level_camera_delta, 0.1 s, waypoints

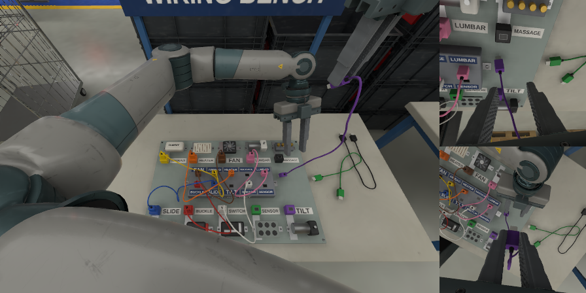R 244 224 310, 0 100 1, 92 0 38, 19. L 251 508 312, 14 85 -51, 96 0 27, 45. Base. Head 19 57. Camera 644, 0 84 54, 100 0 0

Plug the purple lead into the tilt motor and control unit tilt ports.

R500501500500500500481 L500500499500500500500 B499500500 E498500
